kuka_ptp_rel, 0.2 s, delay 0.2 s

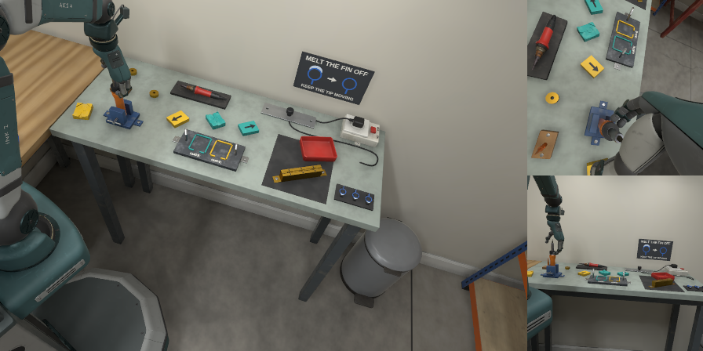R joints -26 17 101 61 124, 498 238 157, 9 60 -80, -11 -79 -60, 67, tips 15 6 124, 24 88 125, 7 88 126. Torso joints 533. Base. Camera 23 -530 860, 55 27 -79, 59 -79 14

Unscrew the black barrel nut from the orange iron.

PTP_REL {A1 -0.86, A2 0.19, A3 -0.23, A4 -0.06, A5 14.22}
GRIP(52.1)
SET_thumb({thumb_x 0.0, thumb_y 3.0, thumb_z 0.0})
SET_index({index_x 0.0, index_y -3.0, index_z 0.0})
SET_middle({middle_x 0.0, middle_y -1.6, middle_z -0.1})
